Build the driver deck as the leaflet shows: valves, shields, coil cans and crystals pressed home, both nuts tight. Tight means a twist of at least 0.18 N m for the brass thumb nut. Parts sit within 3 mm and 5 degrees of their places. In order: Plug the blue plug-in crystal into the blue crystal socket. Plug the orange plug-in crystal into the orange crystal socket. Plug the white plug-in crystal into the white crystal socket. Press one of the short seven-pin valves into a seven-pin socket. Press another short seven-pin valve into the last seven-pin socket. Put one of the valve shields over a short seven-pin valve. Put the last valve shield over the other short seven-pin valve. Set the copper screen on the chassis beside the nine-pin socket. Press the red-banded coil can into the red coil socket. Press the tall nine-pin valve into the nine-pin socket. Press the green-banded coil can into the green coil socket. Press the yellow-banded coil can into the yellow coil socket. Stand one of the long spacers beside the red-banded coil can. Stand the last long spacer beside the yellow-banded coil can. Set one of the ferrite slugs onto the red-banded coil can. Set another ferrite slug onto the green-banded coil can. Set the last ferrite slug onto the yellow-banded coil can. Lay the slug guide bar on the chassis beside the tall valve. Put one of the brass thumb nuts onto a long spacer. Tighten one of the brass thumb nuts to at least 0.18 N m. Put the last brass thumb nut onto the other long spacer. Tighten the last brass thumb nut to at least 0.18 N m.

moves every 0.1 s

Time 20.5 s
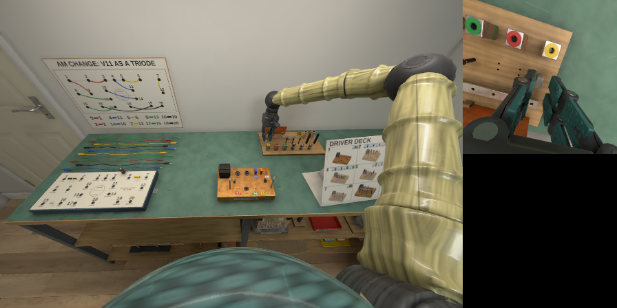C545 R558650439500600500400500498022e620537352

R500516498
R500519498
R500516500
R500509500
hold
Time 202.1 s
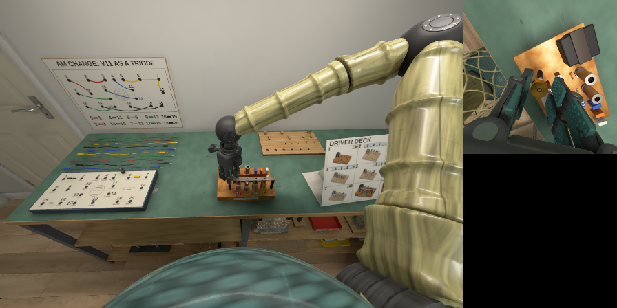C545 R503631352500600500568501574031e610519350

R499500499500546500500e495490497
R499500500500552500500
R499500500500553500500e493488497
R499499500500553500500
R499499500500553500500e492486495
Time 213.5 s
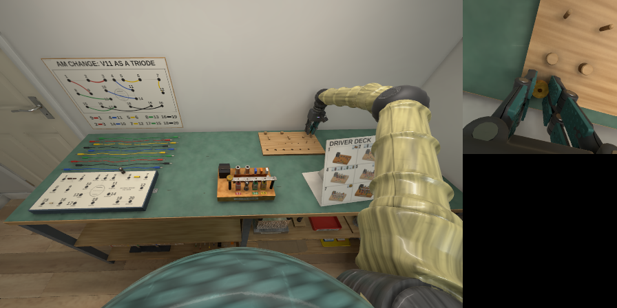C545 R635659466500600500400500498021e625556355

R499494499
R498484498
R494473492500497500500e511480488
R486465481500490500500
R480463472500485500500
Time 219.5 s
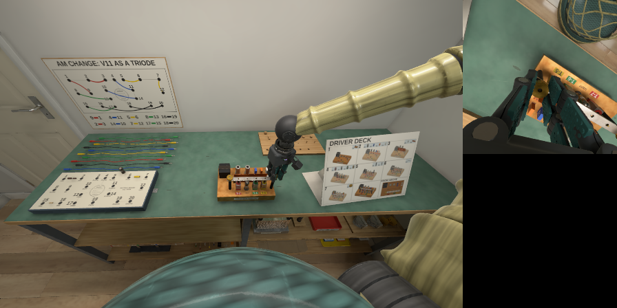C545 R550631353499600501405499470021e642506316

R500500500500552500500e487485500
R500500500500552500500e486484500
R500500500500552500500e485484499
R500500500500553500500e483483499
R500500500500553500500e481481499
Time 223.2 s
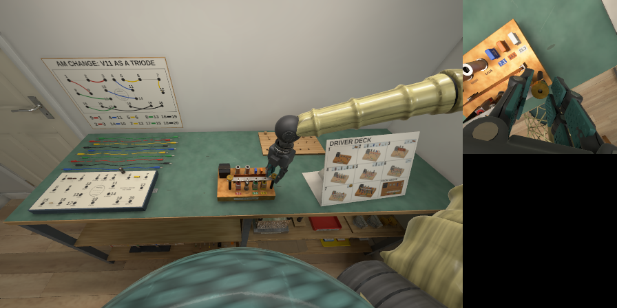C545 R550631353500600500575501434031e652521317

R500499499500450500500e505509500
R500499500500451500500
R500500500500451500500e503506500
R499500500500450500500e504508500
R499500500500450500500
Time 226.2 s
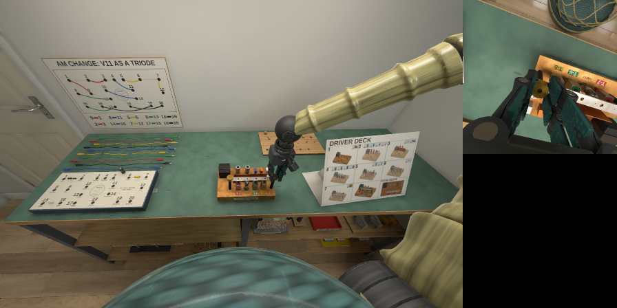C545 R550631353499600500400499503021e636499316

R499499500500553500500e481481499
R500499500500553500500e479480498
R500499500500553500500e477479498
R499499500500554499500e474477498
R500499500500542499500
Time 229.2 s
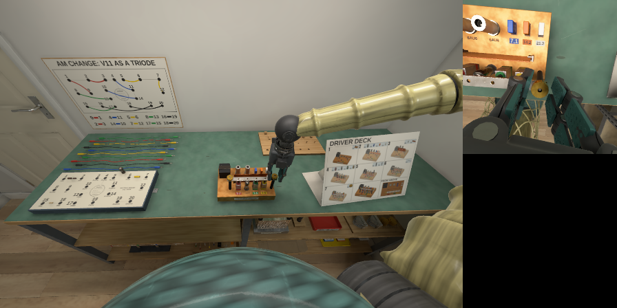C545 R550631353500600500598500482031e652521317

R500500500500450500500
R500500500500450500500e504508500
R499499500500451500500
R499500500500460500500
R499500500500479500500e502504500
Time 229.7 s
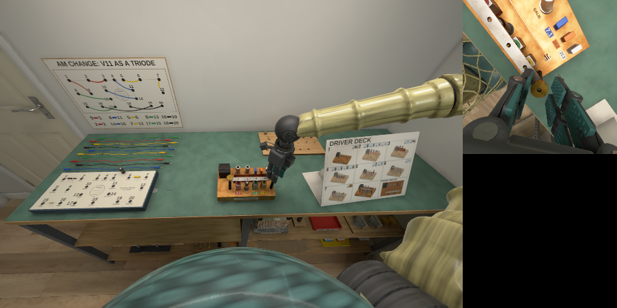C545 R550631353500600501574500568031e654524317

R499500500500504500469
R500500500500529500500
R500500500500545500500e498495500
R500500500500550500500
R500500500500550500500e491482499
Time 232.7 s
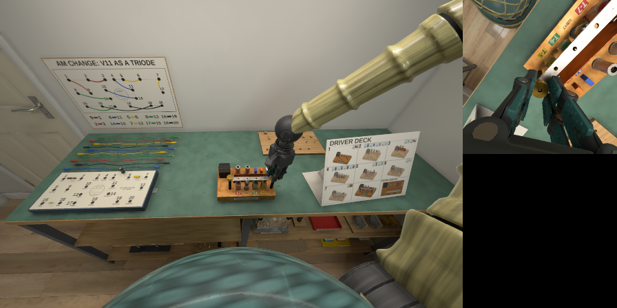C545 R550631353499600500457499590021e618482314

R499499500500499500510
R499499500500485500500
R500499500500463500500e523517502
R501500500500450500500e530524503
R501501500500447500500
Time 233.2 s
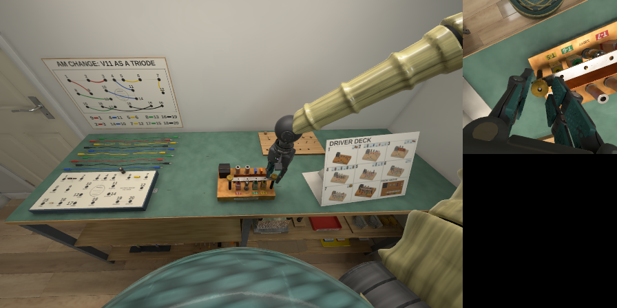C545 R550631353499600501415499553031e626489315

R499500499500447500500e524523502
R498499499500448500500
R500500500500448500500e519521502
R500501500500448500500e518521502
R500500500500448500500e516520501
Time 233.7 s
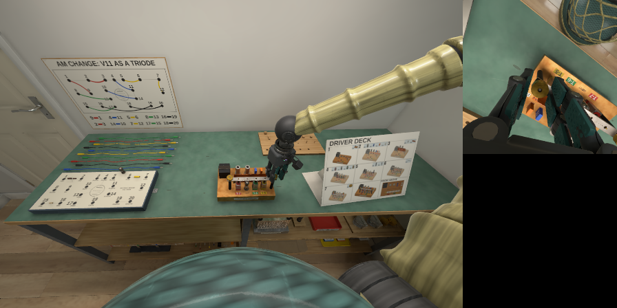C545 R550631353499600501410499457031e637500316

R499499500500448500500
R499500500500448499500e511515502
R499500500500448500500
R500500500500448500500e512515501
R500500499500447500500
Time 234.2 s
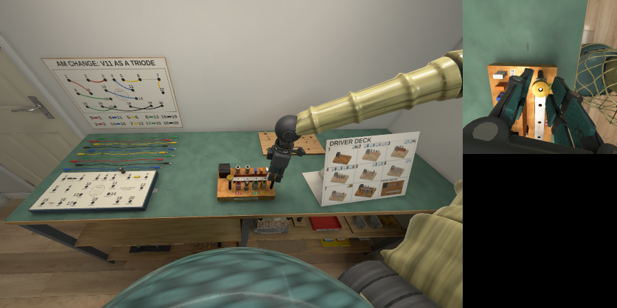C545 R550631353499600501486500401031e644509316

R500500499500447500500e508514501
R499500500500449500500
R500500500500450500500e507512501
R500500500500450500500e510517501
R500500500500450500500e512521501
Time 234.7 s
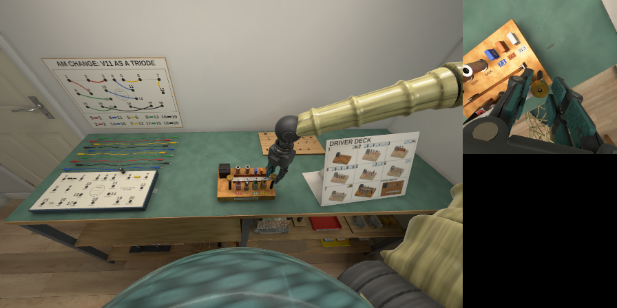C545 R550631353499600500567501426031e649516317

R500500500500450500500e509516501
R499500500500451500500
R499499500500451500500e504508500
R499499499500450500500
R500500499500450500500e505509500
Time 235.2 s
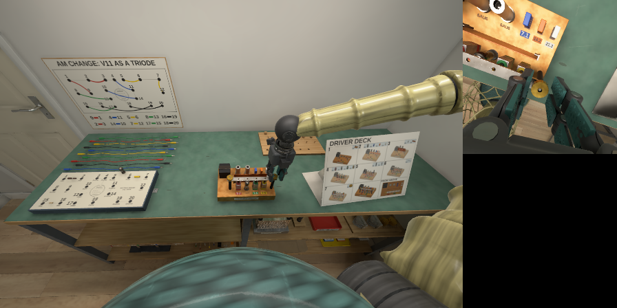C545 R550631353499600501598500521031e652522317

R500500500500450500500
R500500500500453500500e504508500
R499500500500471500500
R499500500500494500469
R500500500500520500500
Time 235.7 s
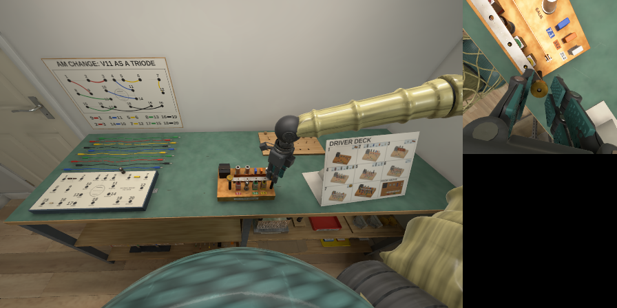C545 R550631353499600500577500564024e654525317

R500500500500540500500e498495499
R500500500500549500500e490482499
R500499500500551500500e485473498
R500499500500550499500
R500499500500550499500e491486500
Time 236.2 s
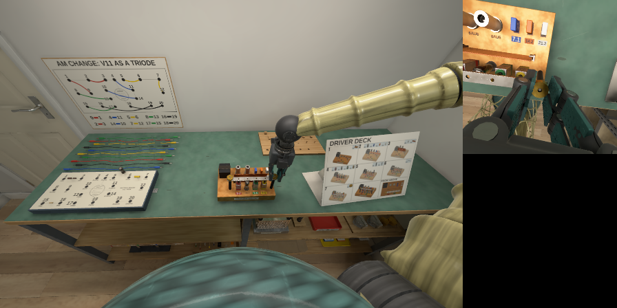C545 R550631353499600500598501478022e649516316

R500499500500550499500
R500499500500550500500e492488499
R500499500500550499500e493489499
R500499500500551499500
R500499500500552500500e490486499
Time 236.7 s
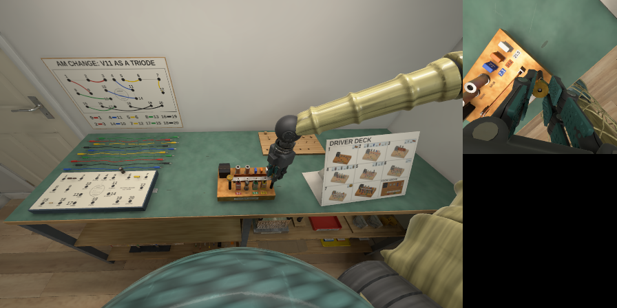C545 R550631353499600500538501407022e645509316

R500499500500552500500e491487499
R500499500500553499500e489486500
R499499500500553499500
R499499500500552500500e486483499
R499499500500552500500e486483499
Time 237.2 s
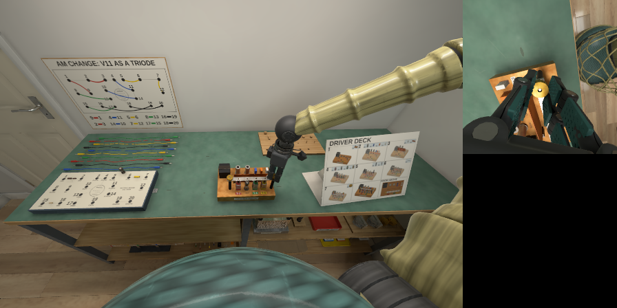C545 R550631353499600500451500413022e639501316

R500499500500552499500e484482499
R499499500500553499500
R499499500500553500500e480479498
R499499500501553500500e479480498
R499499500500554499500
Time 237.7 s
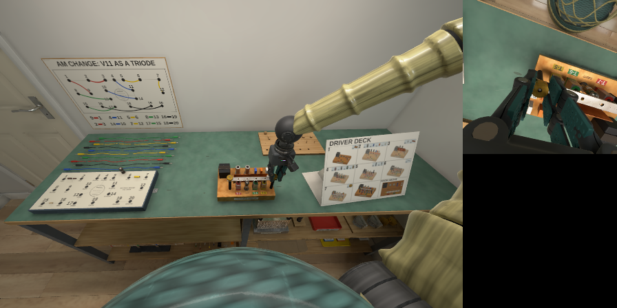C545 R550632353499600501400499504022e628491315

R499499500500554500500e471476498
R499499500500555500500e469476497
R499499500500555499500e464475497
R499499500500554499500
R499498500500538499500e470481497
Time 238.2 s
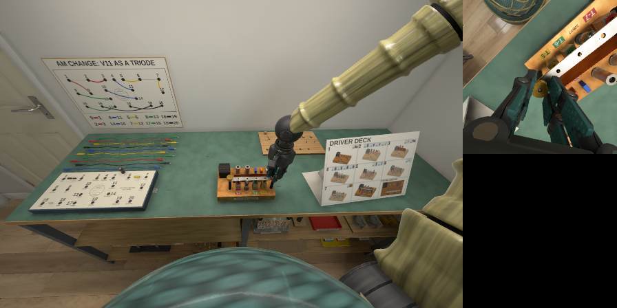C545 R550632353499600500450499587021e610477314

R499498500500516500500
R499498500500503500500
hold
R499498500500499500510
R499498500500483500500
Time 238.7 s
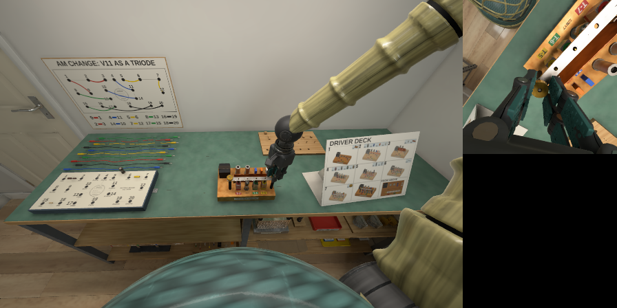C545 R550631353499600500454500589028e607476314

R499499500500460500500e531518502
R501501499500448500500e540526504
R501501500500446500500e538527503
R499500500500445500500
R498499500500445500500e529524502
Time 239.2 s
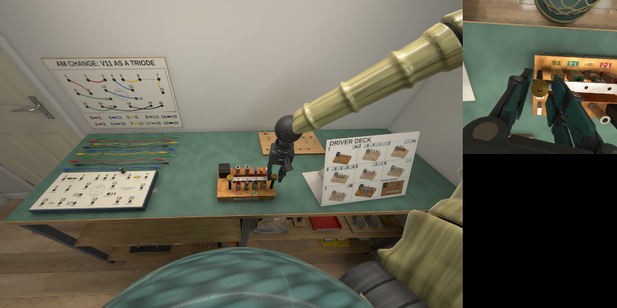C545 R550631353499600500401499510032e625487315

R499500500500446500500e527524503
R501501500500447500500e523522502
R501500500500448500500e519520501
R499500499500448500500e517519502
R499500499500448500500e515518502
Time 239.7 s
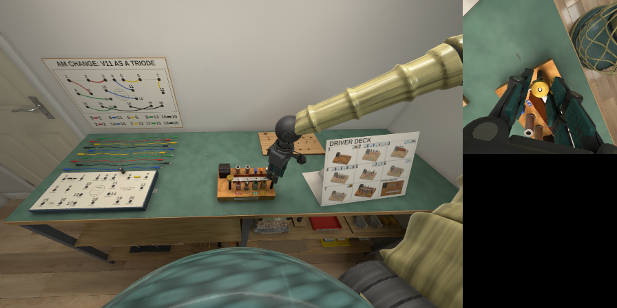C545 R550632353499600500438500422032e637500316

R499500500500448500500e514517501
R500500500500448500500e513517501
R500500500500448500500
R500500500500448500500e510514501
R499499500500448500500e511515501
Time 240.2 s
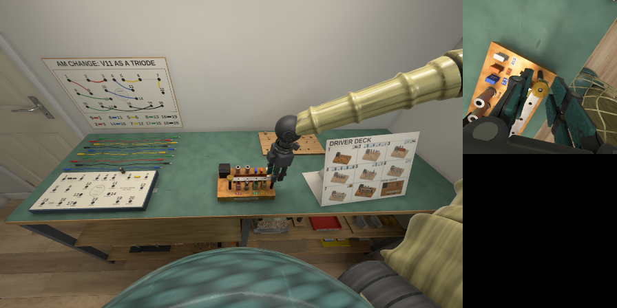C545 R550631353499600500522500402032e644508316

R500500500500447500500
R500500500500447500500e508512501
R499500499500448500500
R499500499500449500500e510516500
R499500500500450500500e513522501
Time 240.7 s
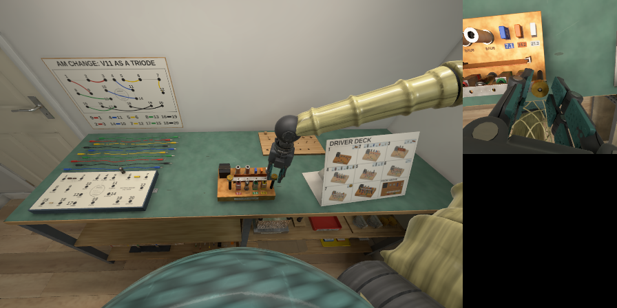C545 R550631353500600500597500474032e649515317

R500500500500450500500
R500500500500450500500e507511500
R499499500500451500500
R499500499500451500500e505508500
R500500500500461500500
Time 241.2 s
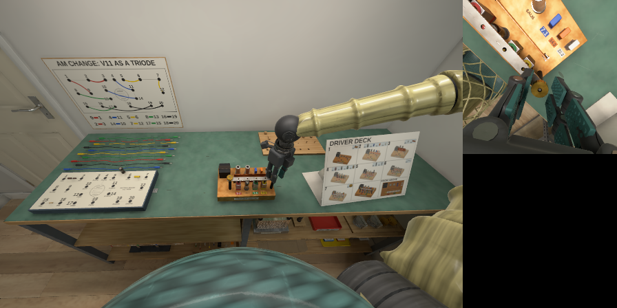C545 R550631353500600501579500562032e652522317

R500500500500481500500
R499500500500507500469e496493500
R499499499500532500500e488478499
R499499500500546500500
R500499500500550500500
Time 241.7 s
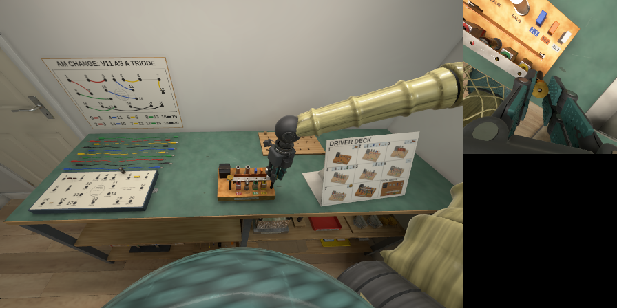C545 R550632353499600500597500525021e649516317

R500499500500550500500
R500499500500551500500e493488499
R500499500500552500500e494490499
R500499500500552500500e491488499
R500499500500553499500e490487499
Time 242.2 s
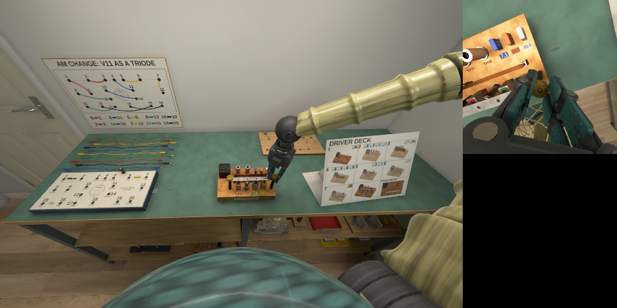C545 R550632353499600500581501442021e645509316

R499499500500553499500
R499499500500552500500e488484500
R499499500500552500500e488485499
R499499500500552499500e486484500
R499499500500552500500
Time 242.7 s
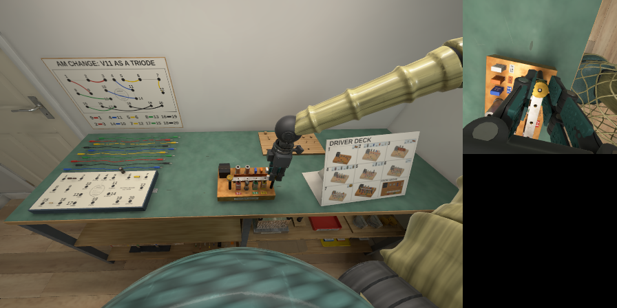C545 R550632353499600500485500401021e638501316

R499499500500552500500e483481498
R499499500500553500500e482481498
R499499500500553500500e480480499
R499499500500553500500e477478499
R499498500500554499500e474477498
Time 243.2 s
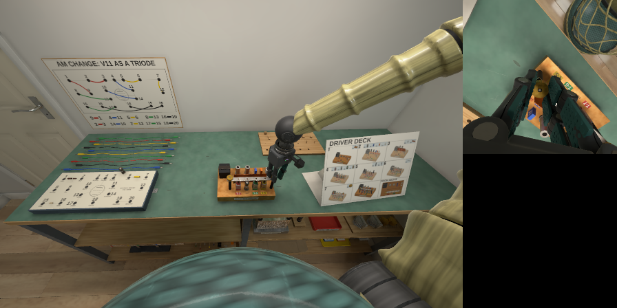C545 R550632353499600500409499460021e628490315

R499498500500554499500
R499498500500555500500e466474497
R499498500500555500500e464474497
R499498500500555499500e460474496
R499498500500555499500
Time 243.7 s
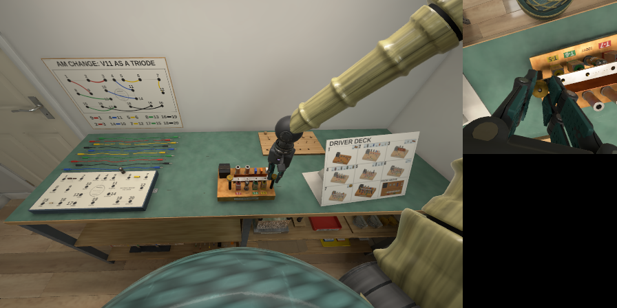C545 R550632353499600500419499559021e609477314

R499498500500555499500e453476495
R499498500500542499500
R499498500500520499500
hold
hold
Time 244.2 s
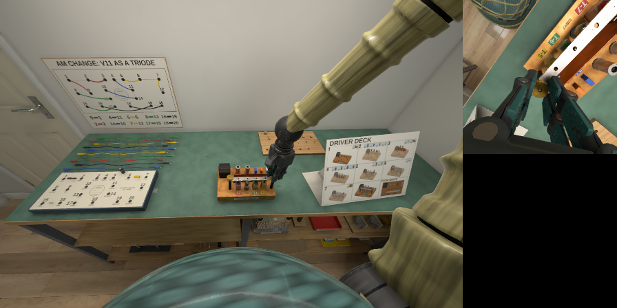C545 R550632353500600500457500590021e594470313

R499498500500476500510e524509501
R499498500500453500500e545519502
R500498500500445500500
R501500499500444500500e547527504
R499501500500444500500
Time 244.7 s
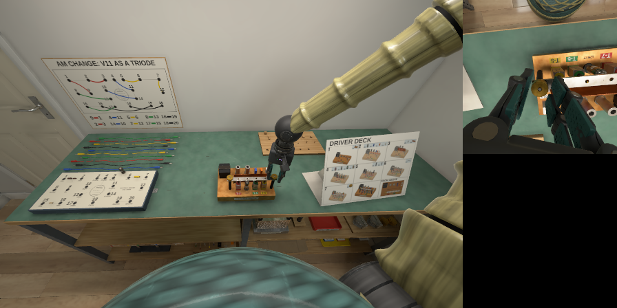C545 R550631353500600501403499525031e613479314

R499501500500445500500e538528504
R499500500500446500500
R500499500500446500500e530525502
R500500500500446500500e527525502
R500501499499447500500e523523502
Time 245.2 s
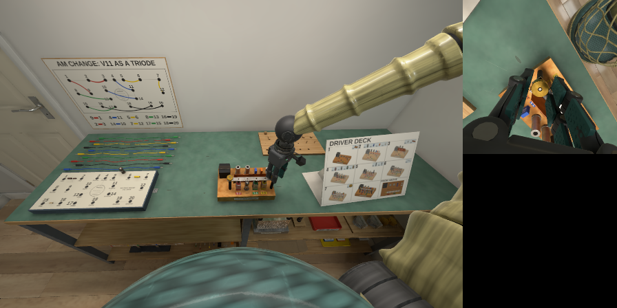C545 R550631353499600501429500430031e631493315

R499500500500448500500e519520502
R499500500500448500500e517519502
R500500499500448500500
R500499500500448500500e514517501
R499499500500448500500e514517502
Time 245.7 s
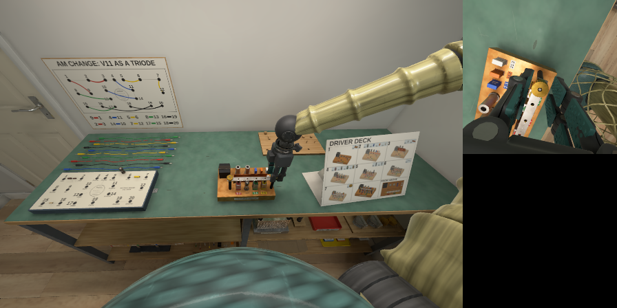C545 R550631353499600500520500402031e640503316

R499500500500448500500
R500501500500448500500e511515500
R499500500500447500500
R500500499500447500500e510514501
R500499500500448500500
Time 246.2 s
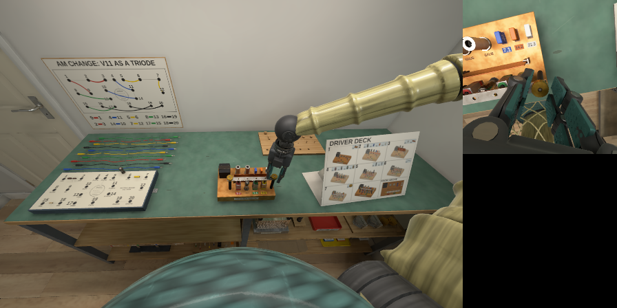C545 R550631353500600500593501464031e646511316

R500500500500449500500e509513500
R499500500500449500500e511515500
R500500499500456500500e512519500
R500500500500475500500
R499500500500499500469e498499501
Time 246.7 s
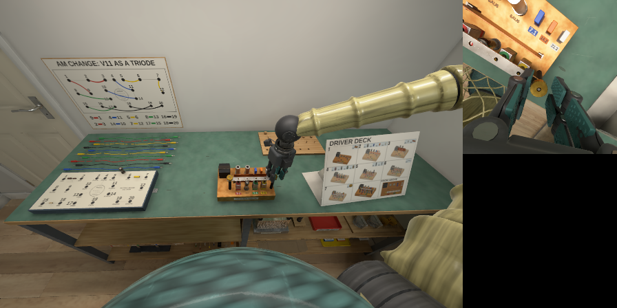C545 R550631353500600500595500532031e650518317

R498499500500525500500e492487500
R499499499500543500500
R500500500500550500500
R500500500500552500500e492488499
R500500499500553500500
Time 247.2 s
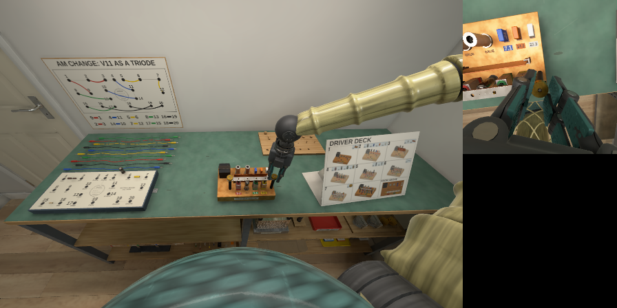C545 R550631353499600500587501451023e646511316

R500500499500553500500e491488500
R499500499500552500500e491488500
R499500500500552500500e489486500
R499499500500552500500e488485499
R499499500500552500500e487485499
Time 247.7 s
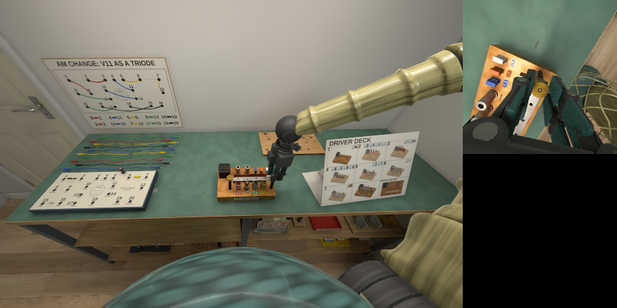C545 R550631353499600500507501400023e641504316

R499499500500552499500e485483500
R499499500500552499500
R499499500500552500500e482481499
R498499500500553500500e482482498
R499499500500548500500
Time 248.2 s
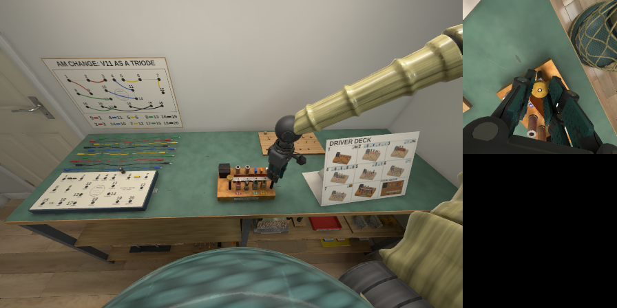C545 R550631353499600500426500432023e632494316

R499499501500536500500e484485499
R499499501500528500500e488489500
R499499500501526500500
R499499500501525500500e486489498
R499499500500525499500
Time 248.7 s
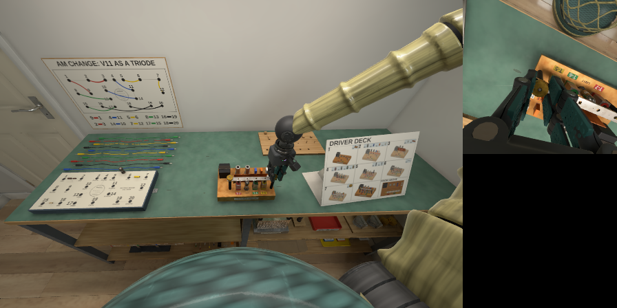C545 R550631353499600501401499488021e624487315

R499499500500526500500e486490499
R499499500500526500500
R499499500500522500500
R499499500500516500500
R499499500500511500500e494495499
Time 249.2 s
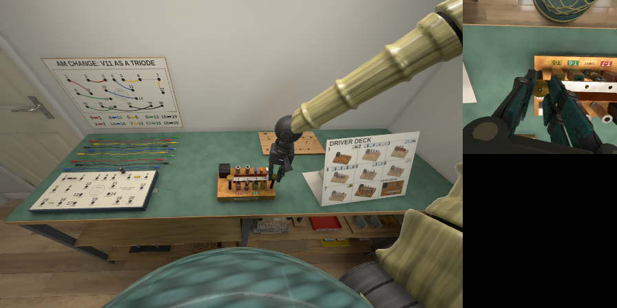C545 R550632353500600500403500525021e617481314

R500500500500498500500
hold
hold
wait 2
R499500500500499500513
hold
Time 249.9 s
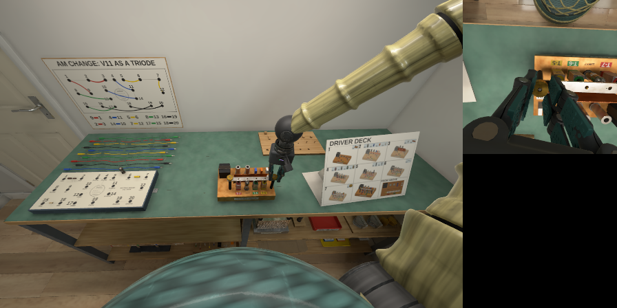C545 R550632353499600500402499522021e617482315

hold
hold
R500498500
R500490499
R499480498
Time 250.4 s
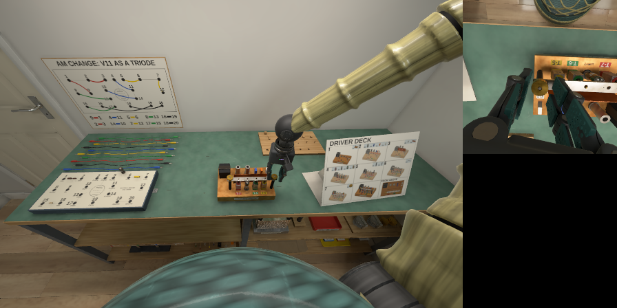C545 R550630353499600500402499522034e618481313

R498468493e514491474
R496460488e518490466
R494458482e516489464
R492461479500500500526e512489465
R494469484e509492473
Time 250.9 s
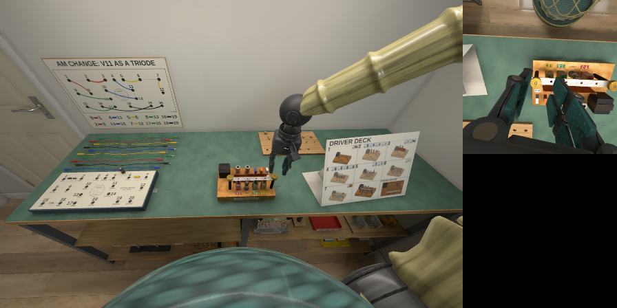C545 R548610346499600501402499522034e625475295

R496478491e507497483
R499489497
hold
hold
hold
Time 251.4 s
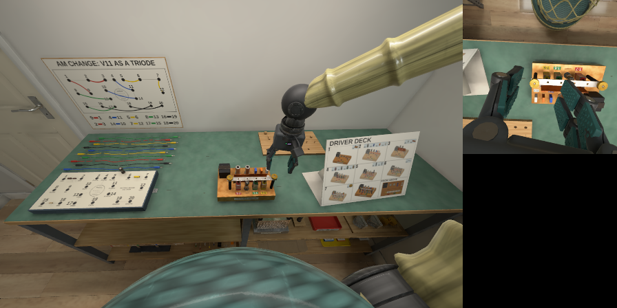C545 R547604343499600501402499522060e628474290

hold
hold
hold
R499500500
hold
hold
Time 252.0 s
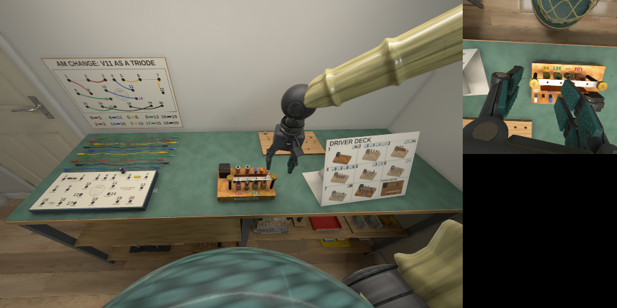C545 R547604343499600500402499522060e628474290

hold
hold
hold
hold
hold
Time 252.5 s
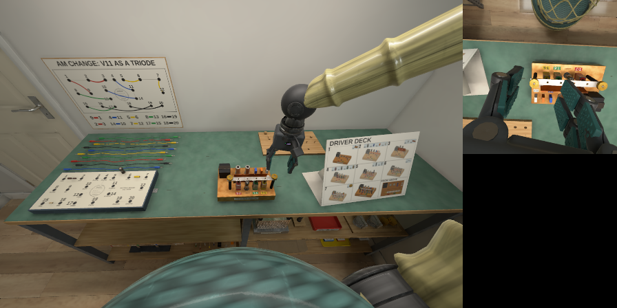C545 R547604343499600500402499522060e628474290

hold
hold
hold
hold
hold
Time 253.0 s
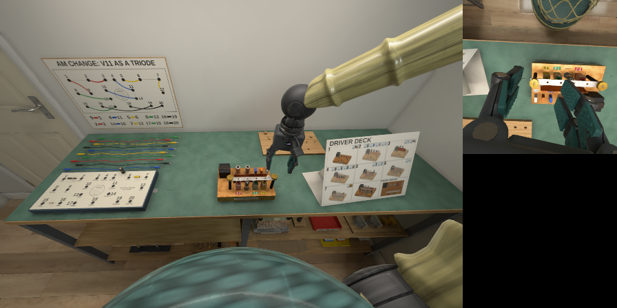C545 R547604343499600500402499522060e628474290

done
